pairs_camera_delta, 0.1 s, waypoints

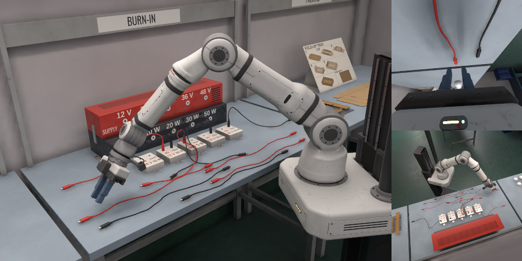R -307 208 1175, -49 87 -5, 61 30 -73, 23. Base. Camera 708, -4 -92 -39

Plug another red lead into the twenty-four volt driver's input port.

position x=-1 y=+5 z=+2 rotation rx=-0.2 ry=+0.1 rz=+0.2 | base forward=+1 left=+0 turn_left=+0.0
